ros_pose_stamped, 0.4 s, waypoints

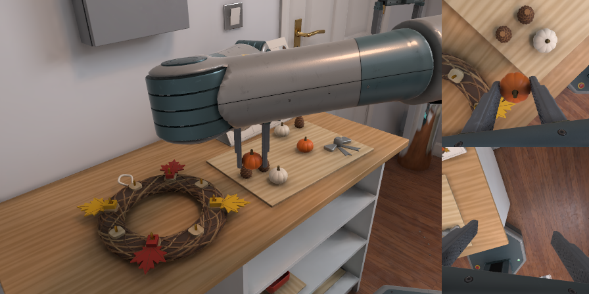R 512 -288 281, -1 0 -100, -34 -94 0, 128. L 432 373 112, 0 -1 -100, -59 -81 1, 50. Base. Camera -156 850 576, 73 -48 -49, -57 -82 -5
right_pose: {position: {x: 0.5121, y: -0.2884, z: 0.2805}, orientation: {x: 0.985, y: -0.172, z: -0.003, w: 0.001}}
right_gripper: {position: 0.1280}
left_pose: {position: {x: 0.4322, y: 0.3731, z: 0.1118}, orientation: {x: 0.951, y: -0.309, z: 0.000, w: 0.004}}
left_gripper: {position: 0.0496}
base: {forward: 0.0000, left: 0.0000, turn_left: 0.000}

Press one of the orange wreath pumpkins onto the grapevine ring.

right_pose: {position: {x: 0.5122, y: -0.2883, z: 0.2805}, orientation: {x: 0.985, y: -0.173, z: -0.003, w: 0.001}}
left_pose: {position: {x: 0.4293, y: 0.4794, z: 0.1005}, orientation: {x: 0.951, y: -0.309, z: 0.000, w: 0.000}}
left_gripper: {position: 0.0339}
